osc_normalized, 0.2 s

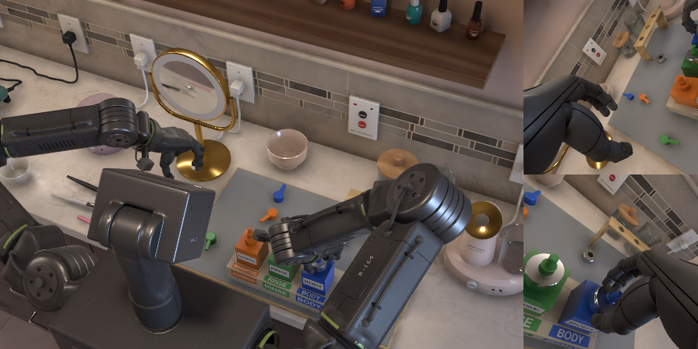R 425 -68 991, 0 -1 -100, 98 -20 0, 35, tips 13 15 105, 21 62 105, 5 63 105, -8 35 48, -18 35 43. L 424 220 1129, 0 0 -100, -86 50 0, 44, tips 13 -11 105, 20 -67 106, 5 -67 105, -8 -34 56, -18 -33 49. Base. Camera -331 -415 2192, 57 34 -75, 46 -89 -6

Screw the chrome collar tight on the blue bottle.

[0.000, 0.002, 0.000, 0.010, 0.005, 0.550, -0.09, -0.001, -0.009, 0.000, 0.000, 0.012, 0.000, 0.000, 0.011, 0.000, 0.000, -0.003, 0.023, -0.001, 0.000, 0.009, -0.001, -0.003, 0.001, 0.000, 0.000, 0.000, -0.10, 0.000, 0.000, 0.000, 0.000, 0.000, 0.000, 0.000, 0.000, 0.000, 0.000, 0.000, 0.000, 0.000, 0.000, 0.000, 0.000, 0.000, 0.000]
